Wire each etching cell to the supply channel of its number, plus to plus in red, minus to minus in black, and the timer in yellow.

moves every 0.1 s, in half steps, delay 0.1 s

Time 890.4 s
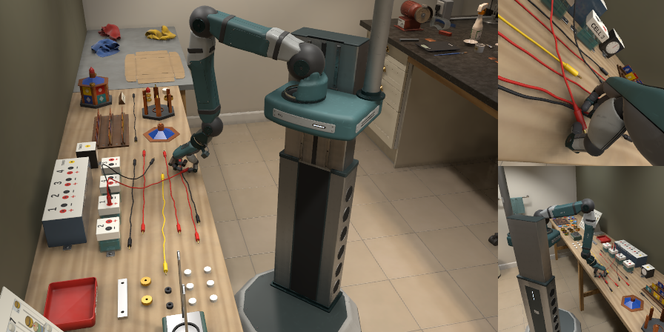C530 R445741646502599513402500518013t517527606i518566606m507544574e469601639

Ri500497502
Rt500503500i499502502
hold
Rt500502500
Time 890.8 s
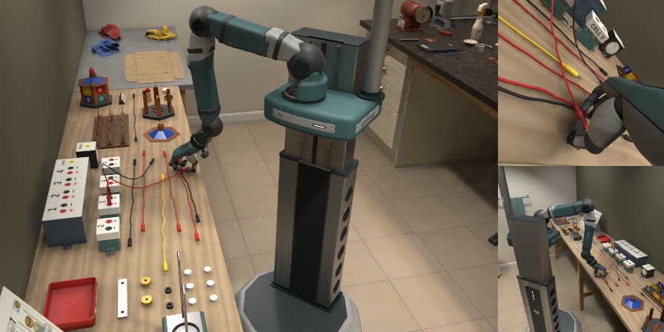C530 R445741646502599513402499518007t517532607i518564606m507544574e469601639

Rt500499499i500498501
R503508500t501507496i501491498m500500498
Rt502515491i503484493m500500497
Rt503521487i504480489m500500497
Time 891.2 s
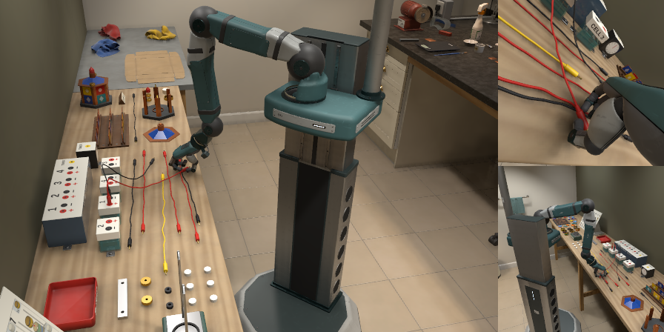C530 R445742646502599513402500518002t518535605i518561605m507544573e469601639

Rt503518489i504483491m500500497
Rt503517491i503483492m500500497
Rm500500497
Rt502517490m500500497
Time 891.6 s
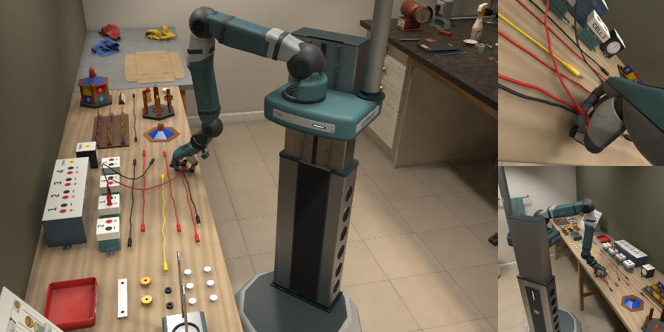C530 R445742646502599513402500518000t518539603i519559604m507544569e469601639

Rt502518489i503481490m500500497
hold
R503500500m500500497
R503492500
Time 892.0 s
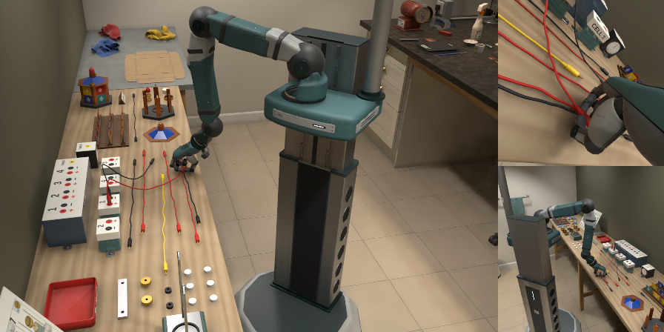C530 R445742646502599513402500518000t517539604i519559605m507544566e469601639

R502484501t504519488i503480489m500501497
R500478503
R502478501t505520487i504480487
R500478500
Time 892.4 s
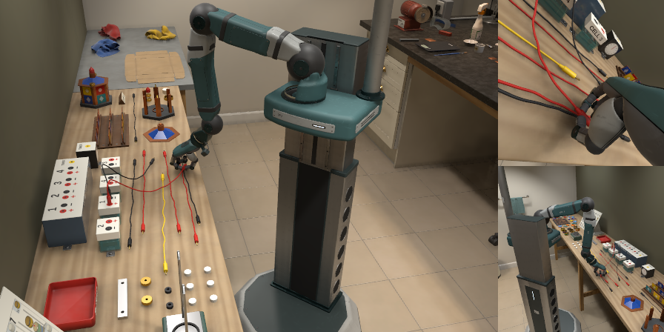C530 R445738646503599513402500518000t516539605i519559607m507545563e470597638

R500482500
hold
hold
hold
